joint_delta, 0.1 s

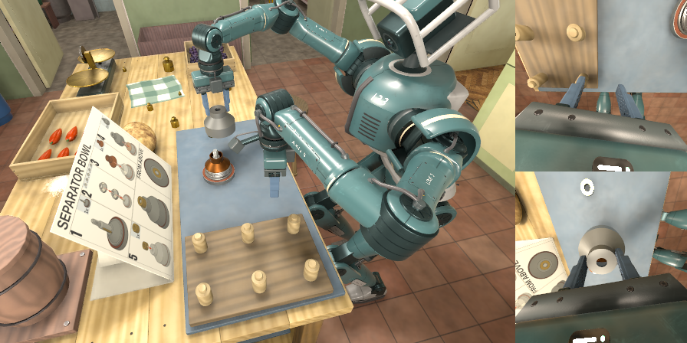R joints 122 17 -114 67 123 -91 120, 539 -104 199, 0 0 -100, -97 -25 0, 50. L joints 108 48 -88 110 106 -101 58, 409 192 162, 0 2 -100, -11 -99 -2, 57. Torso joints 246. Base. Camera 486 682 676, -6 -72 -69, -99 11 -3

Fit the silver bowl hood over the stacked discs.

R475401511396511490504493 L499501500501499501500500 B500500500
